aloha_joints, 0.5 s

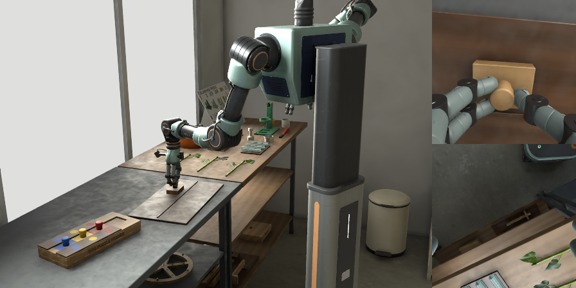R joints -28 119 129 -87 50 135, 366 -366 293, 0 0 -100, 0 100 0, 126, tips 0 -75 146, 12 74 147, -12 74 147. L joints 19 -1 72 -1 -91 122, 523 231 53, 0 0 -100, 53 -85 0, 14, tips 0 16 145, 12 -14 146, -12 -15 146. Torso joints 855. Base. Camera -1079 1358 770, 73 -62 -27, -65 -76 -2
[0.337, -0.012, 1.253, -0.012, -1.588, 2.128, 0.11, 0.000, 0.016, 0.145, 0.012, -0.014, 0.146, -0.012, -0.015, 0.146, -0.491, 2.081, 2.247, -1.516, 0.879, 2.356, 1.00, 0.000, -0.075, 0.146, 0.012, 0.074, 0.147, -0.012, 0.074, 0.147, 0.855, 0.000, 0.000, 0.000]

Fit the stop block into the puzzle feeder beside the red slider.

[0.309, 0.061, 1.480, 0.074, -1.791, 2.090, 0.00, 0.000, 0.001, 0.138, 0.012, -0.003, 0.142, -0.012, -0.004, 0.142, -0.491, 2.083, 2.249, -1.517, 0.878, 2.359, 1.00, 0.000, -0.075, 0.146, 0.012, 0.074, 0.147, -0.012, 0.074, 0.147, 0.855, 0.000, 0.000, 0.000]
